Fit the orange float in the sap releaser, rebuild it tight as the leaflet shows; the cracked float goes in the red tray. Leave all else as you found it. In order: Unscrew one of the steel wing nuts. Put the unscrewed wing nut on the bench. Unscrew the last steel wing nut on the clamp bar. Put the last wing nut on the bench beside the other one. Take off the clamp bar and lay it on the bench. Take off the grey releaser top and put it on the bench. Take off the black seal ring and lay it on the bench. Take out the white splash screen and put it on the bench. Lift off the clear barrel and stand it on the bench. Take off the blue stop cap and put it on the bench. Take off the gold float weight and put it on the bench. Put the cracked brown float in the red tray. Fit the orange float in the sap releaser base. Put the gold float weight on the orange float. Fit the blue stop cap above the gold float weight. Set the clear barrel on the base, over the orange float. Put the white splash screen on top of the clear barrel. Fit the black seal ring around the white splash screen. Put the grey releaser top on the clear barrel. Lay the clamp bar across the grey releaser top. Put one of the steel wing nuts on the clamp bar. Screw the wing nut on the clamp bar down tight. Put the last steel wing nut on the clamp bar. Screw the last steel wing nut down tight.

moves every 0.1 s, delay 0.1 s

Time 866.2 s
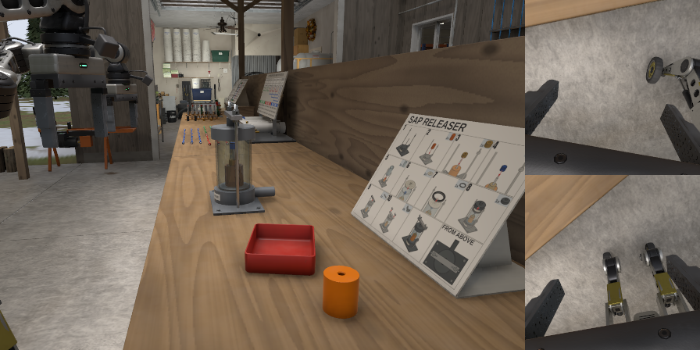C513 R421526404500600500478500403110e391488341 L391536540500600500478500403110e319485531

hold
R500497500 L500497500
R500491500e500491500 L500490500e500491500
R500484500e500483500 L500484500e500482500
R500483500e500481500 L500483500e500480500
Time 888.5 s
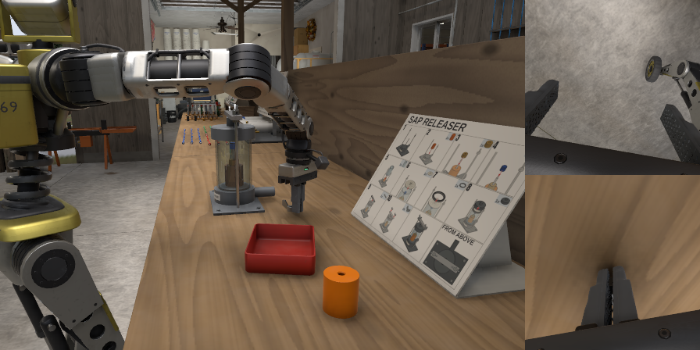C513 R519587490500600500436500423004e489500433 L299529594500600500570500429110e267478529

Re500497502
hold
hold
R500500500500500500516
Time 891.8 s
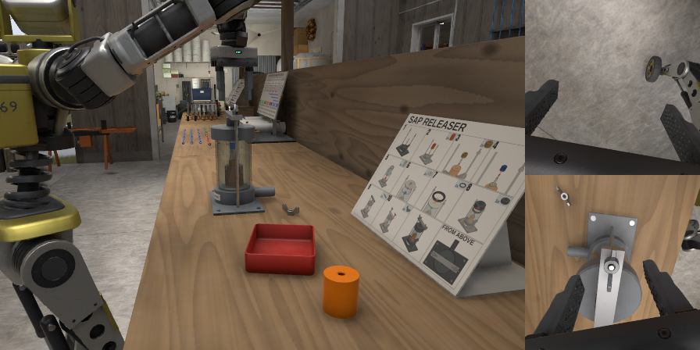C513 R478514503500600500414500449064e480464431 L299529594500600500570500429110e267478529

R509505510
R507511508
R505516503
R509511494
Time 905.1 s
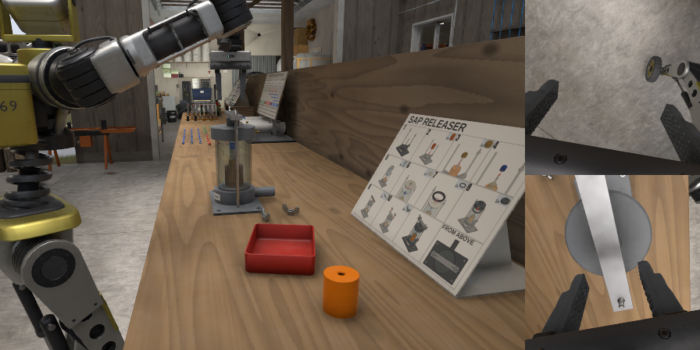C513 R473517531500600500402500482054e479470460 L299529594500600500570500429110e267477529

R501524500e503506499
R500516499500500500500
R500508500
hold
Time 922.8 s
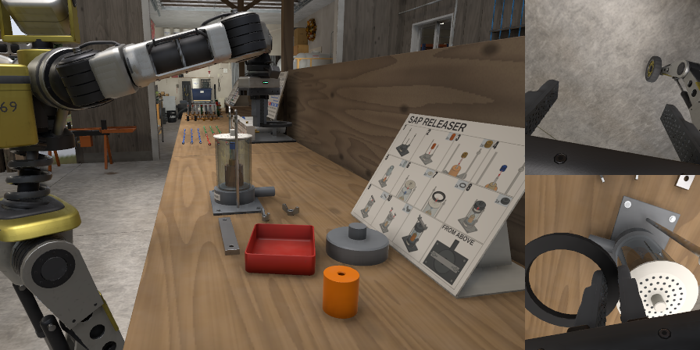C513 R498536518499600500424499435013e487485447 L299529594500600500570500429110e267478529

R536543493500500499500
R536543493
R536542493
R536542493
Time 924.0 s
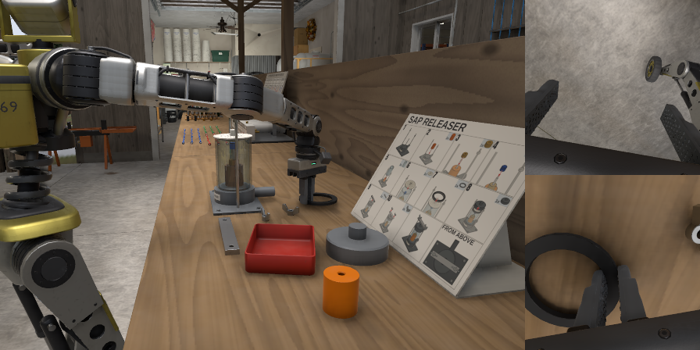C513 R527588513500600500424500435013e485512458 L299529594500600500570500429110e267478529

hold
hold
R499500500500499500517
hold
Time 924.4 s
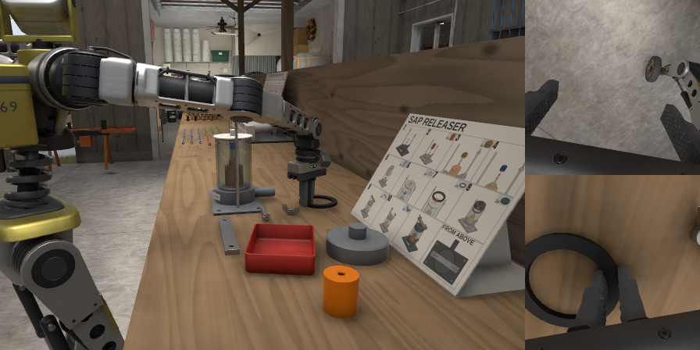C513 R527589513500600500424500435029e485512458 L299529594500600500570500429110e267478529

R500500500500500500500
hold
R500498500
R500489500
R500477500
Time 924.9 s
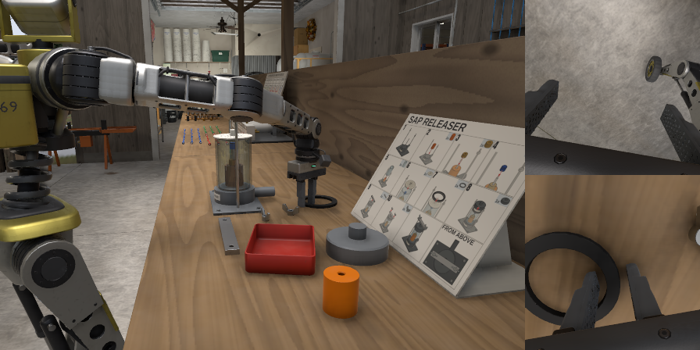C513 R527587513500600500424500435030e486511457 L299529594500600500570500429110e267478529

R499464501
R497455502e504473492
R493451504
R488452506
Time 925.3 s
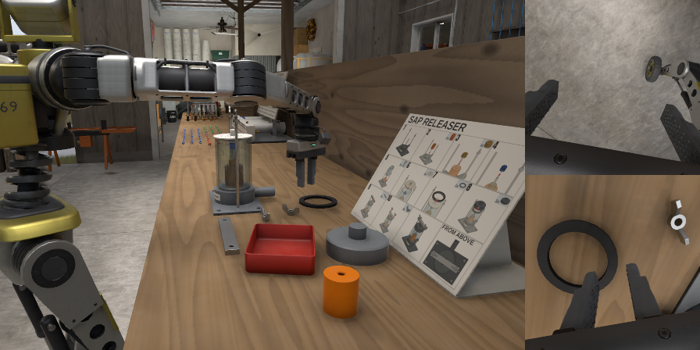C513 R525568514501600500424500435030e487500453 L299529594500600500570500429110e267477529

R482455510
R478457513500500500508
R473459515
R469461517
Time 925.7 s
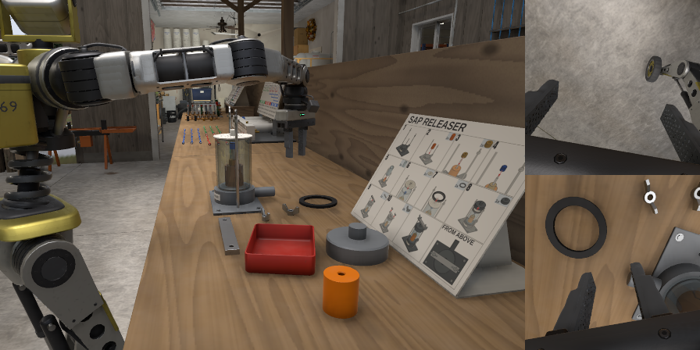C513 R516549519501600500424501435038e487491452 L299529594500600500570500429110e267478529

R466463518
R464466517
R461472513
R457480507
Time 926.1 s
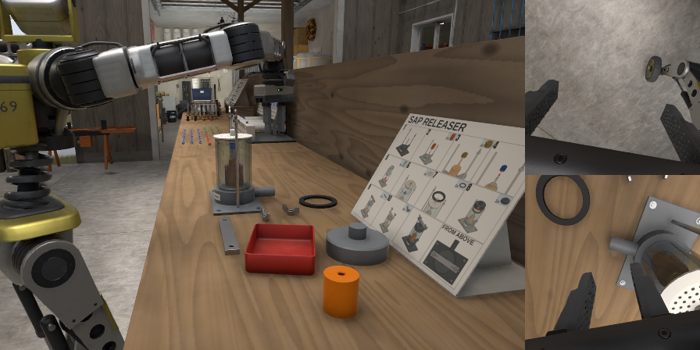C513 R500534526501600500424501435038e485483455 L299529594500600500570500429110e267478529

R453488500
R452495495e499490493
R458499493
R467504494
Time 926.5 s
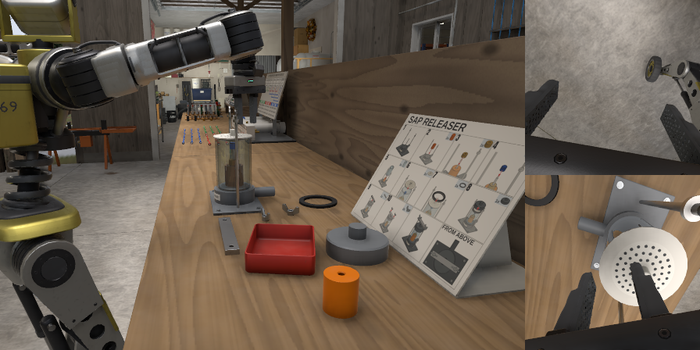C513 R480531524501600500424501435038e484479452 L298529594500600500570500429110e267478529

R481512497
R492517499
R499517499
R500513500500500501500
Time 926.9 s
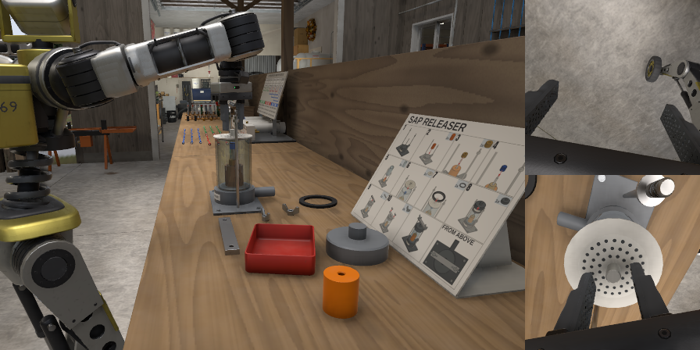C513 R475537523501600500424501435038e485481452 L299529594500600500570500429110e267478529

R500507500
hold
hold
R500500500500500500462
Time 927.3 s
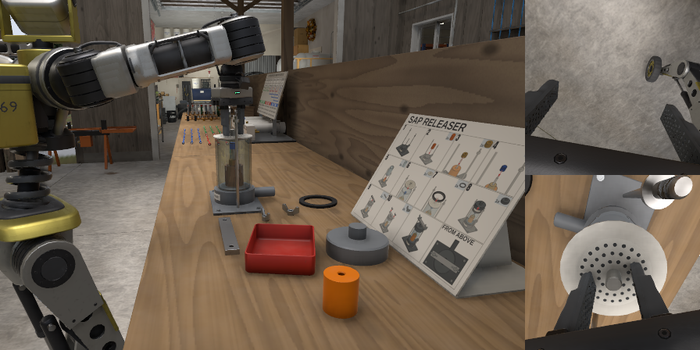C513 R475539523500600500424500435038e485482452 L299529594500600500570500429110e267478529

hold
hold
hold
hold
R500493500
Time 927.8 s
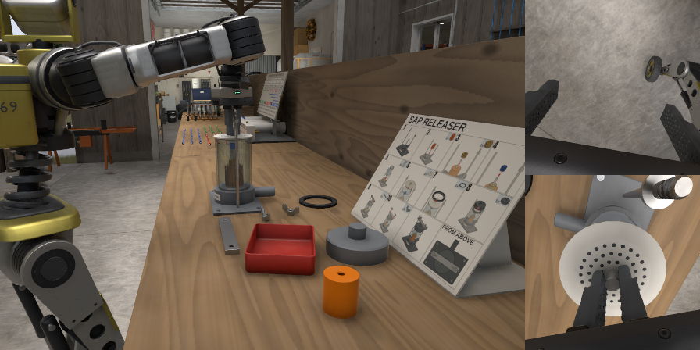C513 R475539523500600500424500435014e485482452 L299529594500600500570500429110e267478529

R500484500
R501472501
R504462501
R514465502
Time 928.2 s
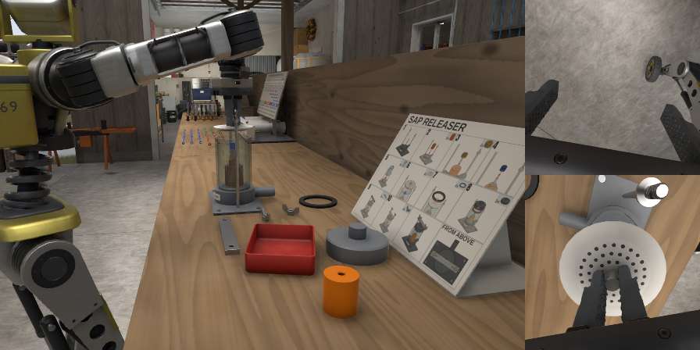C513 R476528524500600500424500435014e484478452 L299529594500600500570500429110e267478529

R528478504
R537494501
R540508493e503504494
R539520481
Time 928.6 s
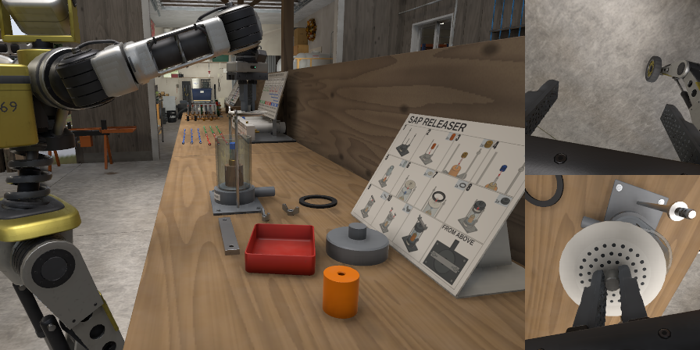C513 R490524523499600500424499435014e484478452 L299529594500600500570500429110e267478529

R535526471
R532529467
R531529466
R530529466
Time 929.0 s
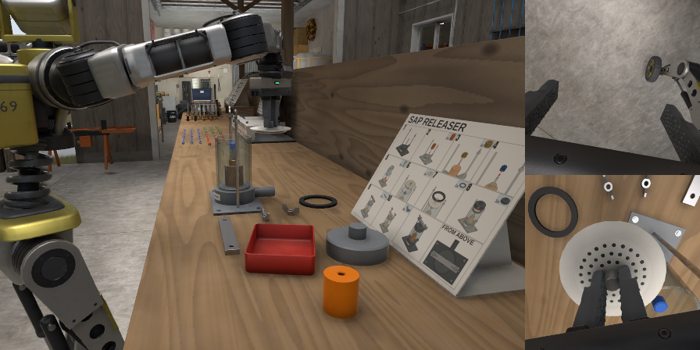C513 R505536510500600500424500435014e488485440 L299529594500600500570500429110e267477529

R530530467
R531530467
R531529466
R531529466
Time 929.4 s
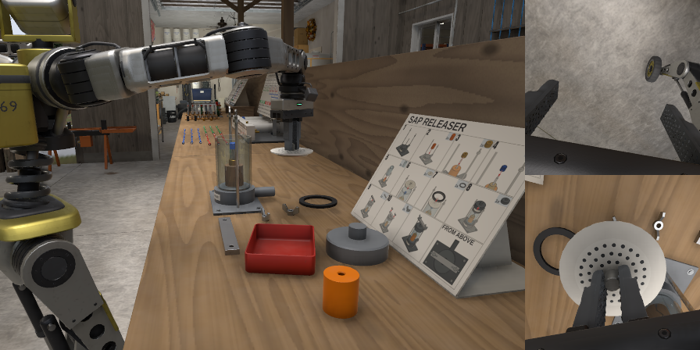C513 R518549495500600500424500435014e489491429 L299529594500600500570500429110e267477529

R531529466e499508485
R530530467e499509488
R530529468
R525534473
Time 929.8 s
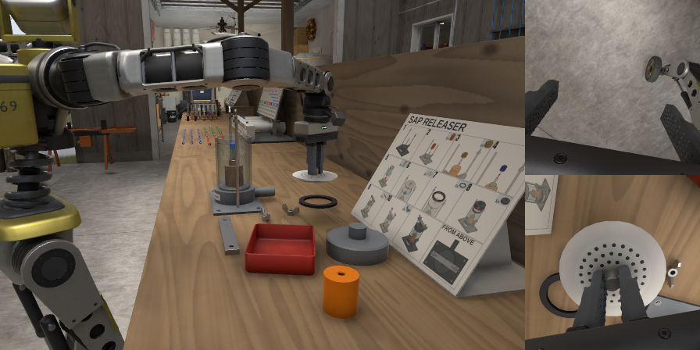C513 R532562481500600500424500435014e488496424 L299529594500600500570500429110e267478529

R518539481
R510542489
R504540496
R501532499
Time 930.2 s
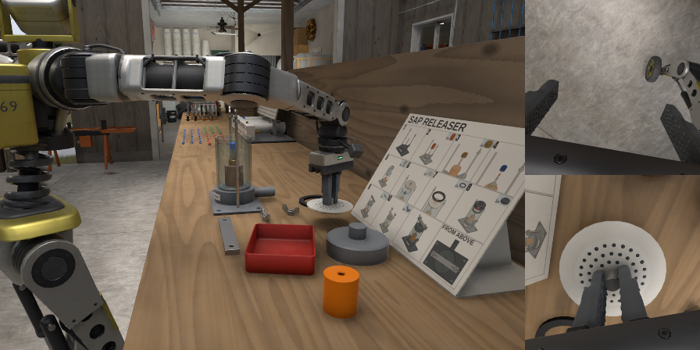C513 R537580475500600500424500435014e489504426 L299529594500600500570500429110e267477529

R500521500
R499510501
R499503500
hold
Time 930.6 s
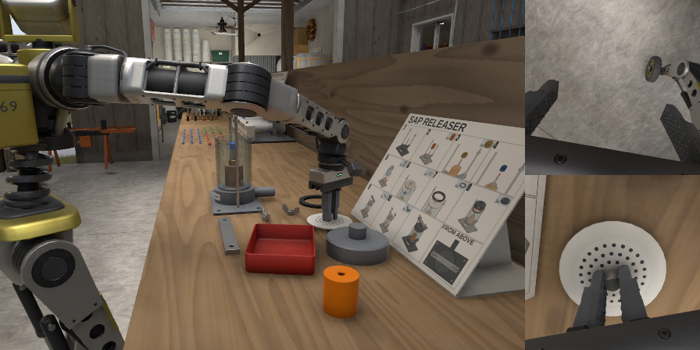C513 R537586475500600500424500435014e489506427 L299529594500600500570500429110e267477529

R500500500
R500500500500500500516
hold
hold
R500493500
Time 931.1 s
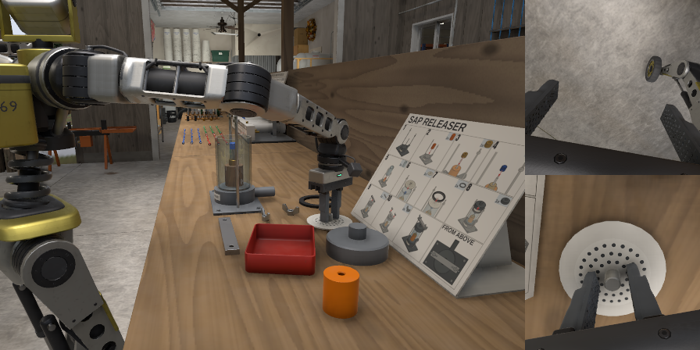C513 R537586475500600500424500435030e489506427 L299529594500600500570500429110e267477529

R500483500
R498471502
R495460505
R490457511
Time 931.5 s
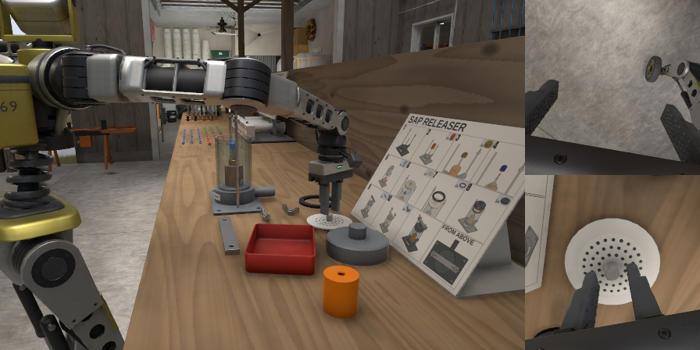C513 R536576476500600500424500435030e488502424 L299529594500600500570500429110e267477529

R483459517e499480498
R476465523
R470470529
R466473533
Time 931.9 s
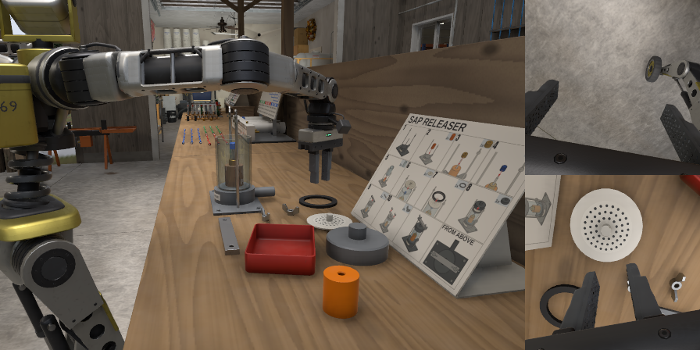C513 R528560484500600500424500435030e488494424 L299529594500600500570500429110e267477529

R464474534
R464474534
R464474534
R465475534
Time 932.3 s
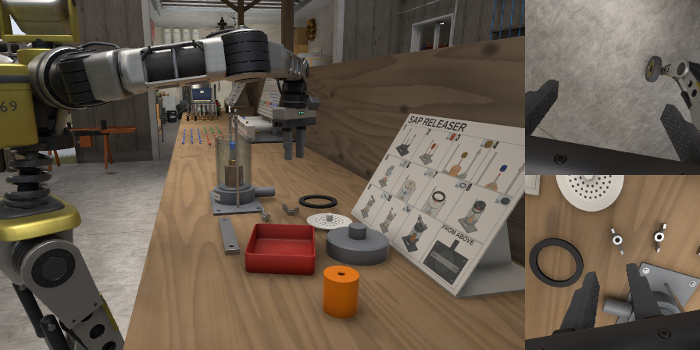C513 R512548499500600500424500435030e489490431 L299529594500600500570500429110e267477529

R465475535e498484527
R463475533
R462477529
R460482522
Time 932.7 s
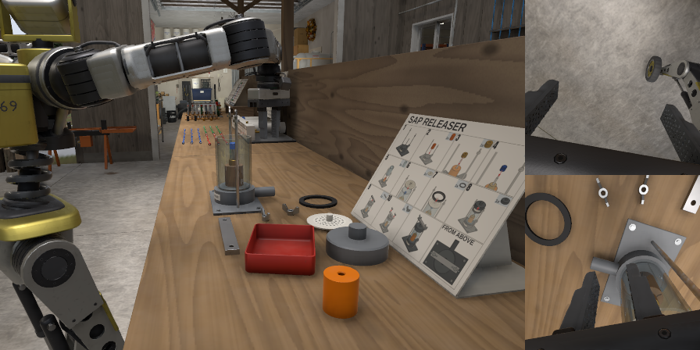C513 R496537513500600500424500435030e487483443 L299529594500600500570500429110e267477529

R456487514
R452493504
R450497496
R458507493e498494500
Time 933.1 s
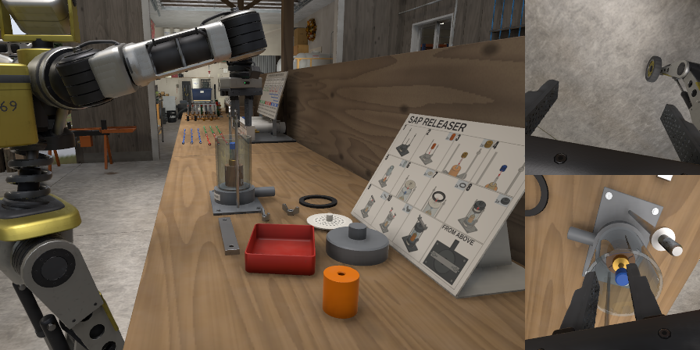C513 R476532517500600500424500435030e486480446 L299529594500600500570500429110e267477529

R471521495e500501501
R485529497
R495530499
R499525499
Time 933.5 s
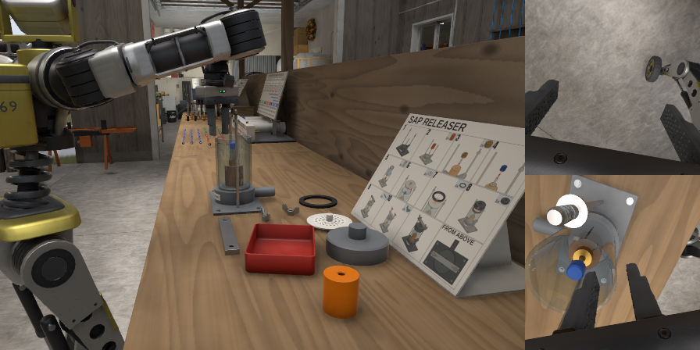C513 R465541515500600500424500435030e486482447 L299529594500600500570500429110e267478529

R500518500
R501510500
R500504500
hold
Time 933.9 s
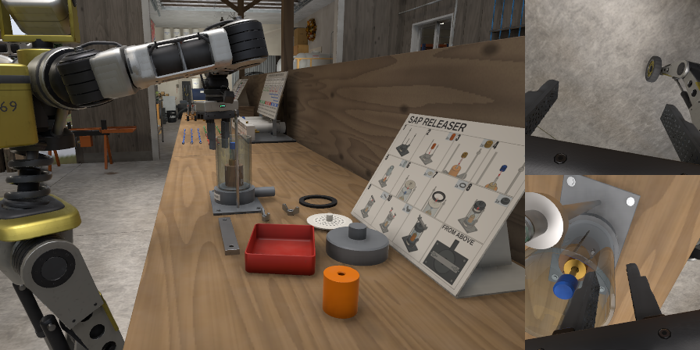C513 R465548515500600500424500435030e487485447 L299529594500600500570500429110e267477529

hold
R500500500500500500469
hold
hold
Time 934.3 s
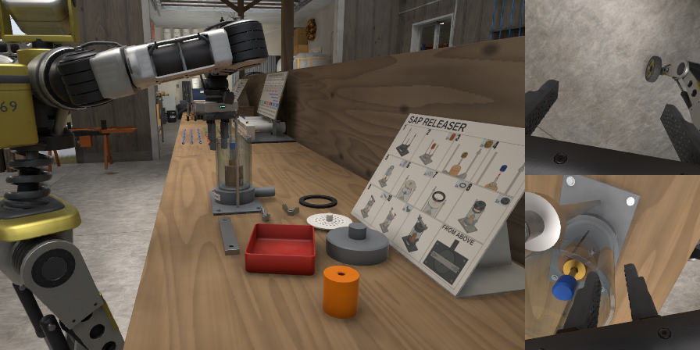C513 R465548515500600500424500435005e487485447 L299529594500600500570500429110e267477529

hold
hold
R500494500
R500484500
R500472500
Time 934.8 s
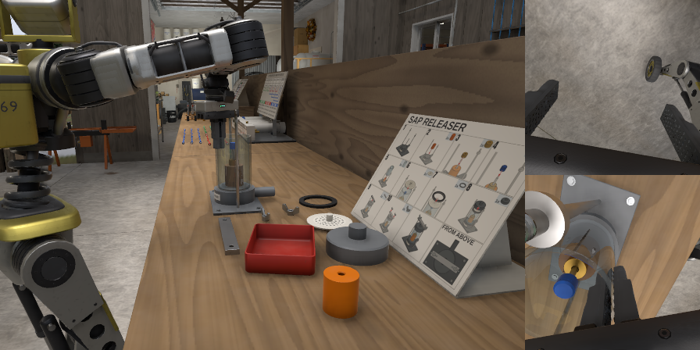C513 R465545515500600500424499435005e487484447 L299529594500600500570500429110e267478529

R500462500
R500456501
R500456500
R500456500e493480500
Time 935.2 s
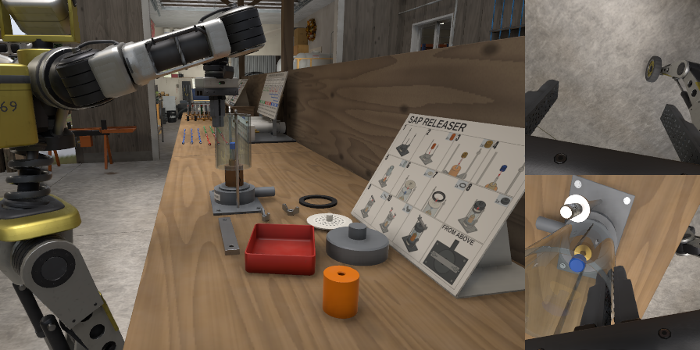C513 R465527515500600500424499435005e485477446 L299529594500600500570500429110e267477529

R500457501e492479501
R503459501
R507464501
R518474504
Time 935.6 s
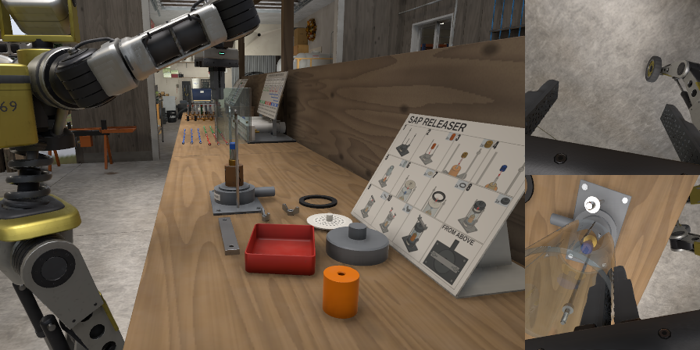C513 R467510516500600500424500435005e482470447 L299529594500600500570500429110e267477529

R531486507
R537502513
R535517519
R529528525
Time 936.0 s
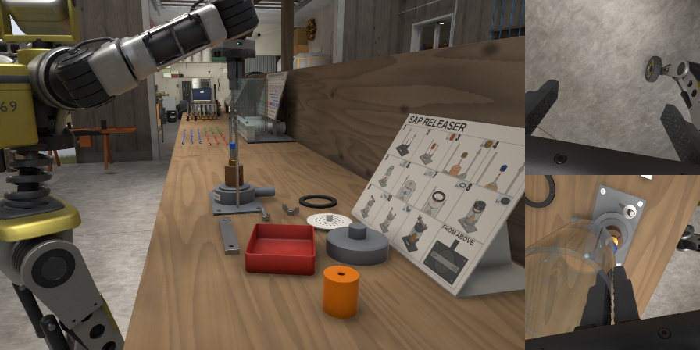C513 R481510521499600500424499435005e482472451 L299529594500600500570500429110e267478529

R524535529
R521538531
R520539531
R519539531
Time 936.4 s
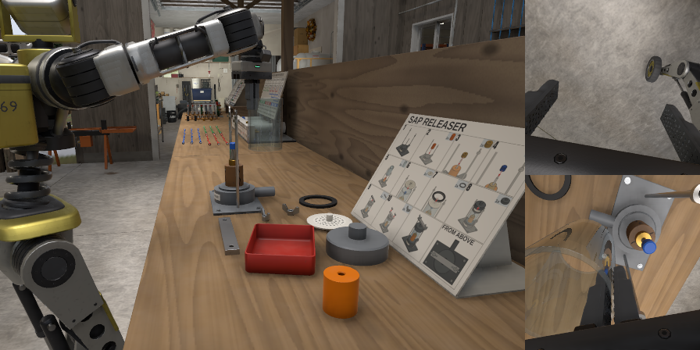C513 R491526534499600499424499435005e481480463 L299529594500600500570500429110e267477529

R519539530
R516542525
R511545518
R506544510
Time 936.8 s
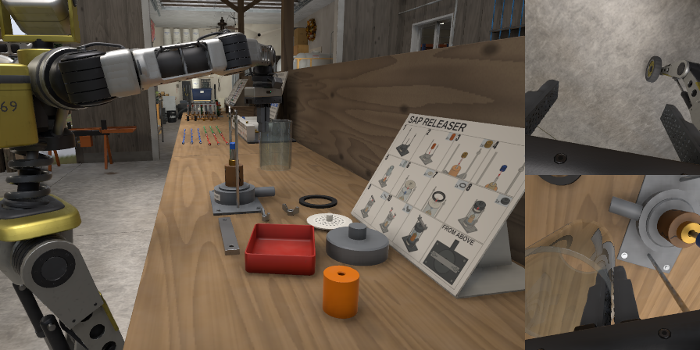C513 R497544544499600499424499435005e477490475 L299529594500600500570500429110e267478529

R502540504
R500531501
R500520500
R500510500e500500501
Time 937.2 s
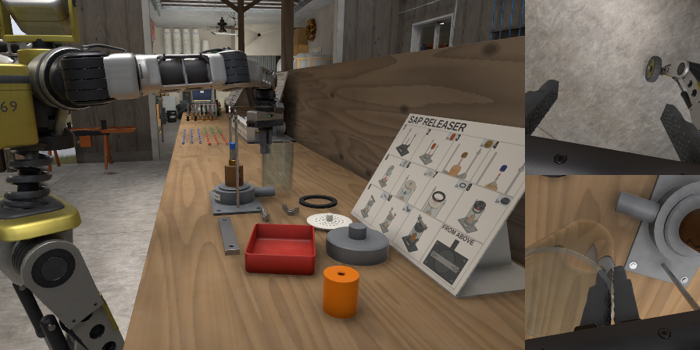C513 R498558545500600500424500435005e477497477 L299529594500600500570500429110e267477529

Re500498500
hold
hold
R500500500500500500515
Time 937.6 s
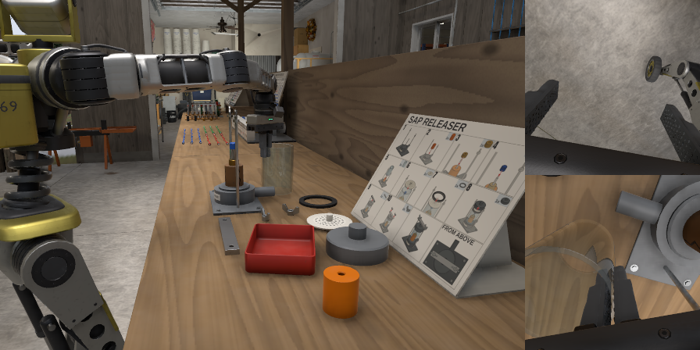C513 R498559545500600500424500435005e477497477 L299529594500600500570500429110e267477529

hold
hold
hold
hold
R500495500
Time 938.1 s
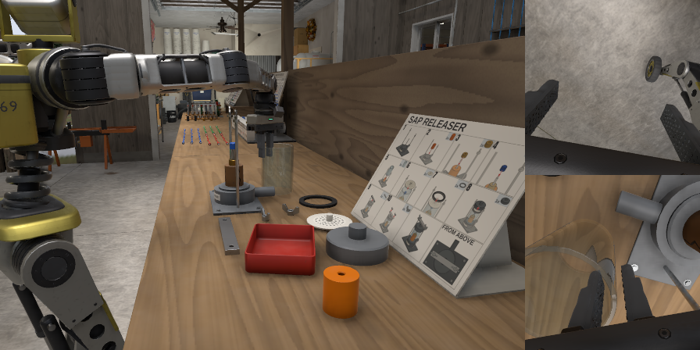C513 R498559545500600500424500435020e477497477 L299529594500600500570500429110e267477529

R500486500
R499474500
R499464499500499500500
R496467496500495500500
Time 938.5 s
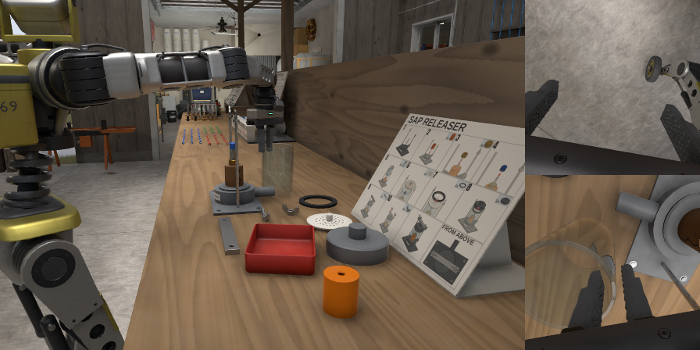C513 R498551545500600500424500435020e477492476 L299529594500600500570500429110e267477529

R492478492500489500524
R489489489500485500500
R487495488500483500500
R486498487500483500500
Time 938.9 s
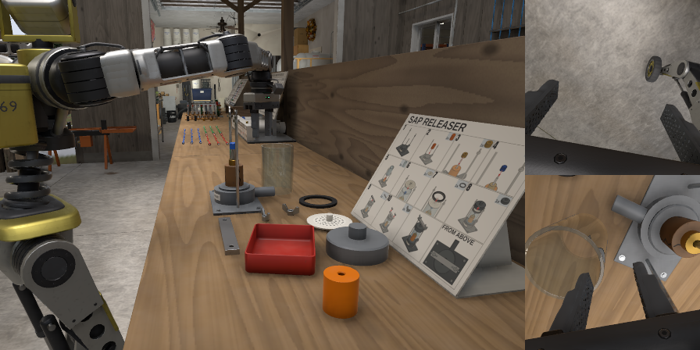C513 R494542542500600500437500423044e480488470 L299529594500600500570500429110e267478529

R486499487499482500500
R486499487499482500500
R486498488500482501500
R487498487500482501500
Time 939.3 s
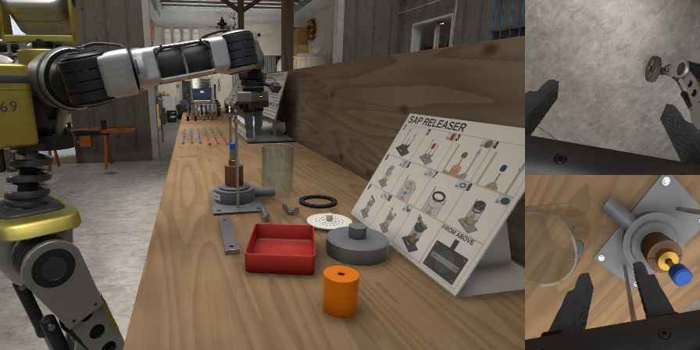C513 R488542536501600500460500408044e483487463 L299529594500600500570500429110e267477529

R487499487500482500500
R486499487500482500500
R486498487499483501500
R486498487499483501500
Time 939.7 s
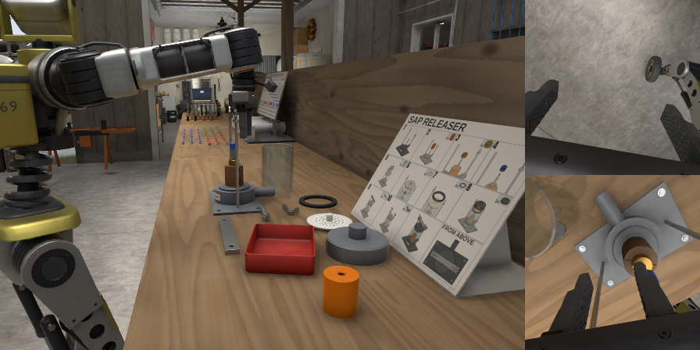C513 R482541530500600500487500401044e485486457 L299529594500600500570500429110e267477529

R486499487500482500500e502495490
R488500488500484500500
R489502490500486500500
R493508494500491500500
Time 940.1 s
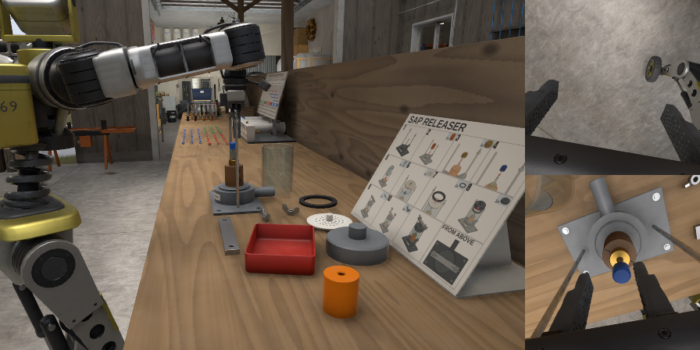C513 R476541525500600500512500401044e486485453 L299529594500600500570500429110e267477529

R497516497499496500500
R499518499
R500515500
R500509500
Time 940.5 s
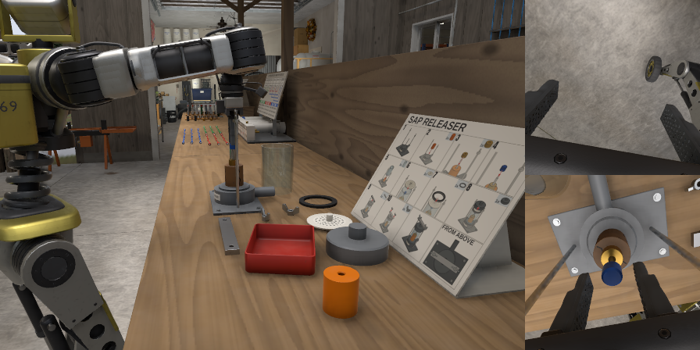C513 R475547524501600499518499402044e487488453 L299529594500600500570500429110e267477529

hold
R500501500
hold
R500500500500500500460
R500500500500500500460
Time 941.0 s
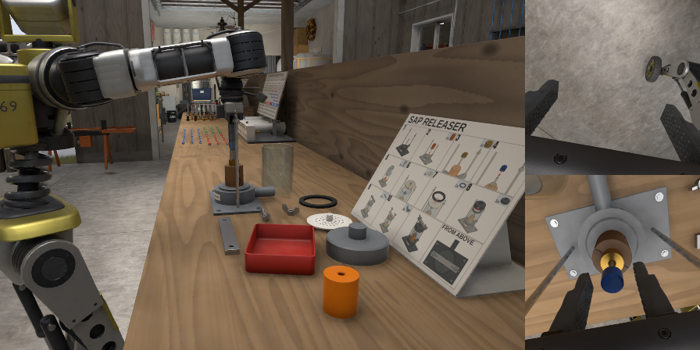C513 R475549524501600499518499402044e487489453 L299529594500600500570500429110e267477529

R500500500500500500460
R500500500500500500479
hold
R500494500
R500484500501500501500
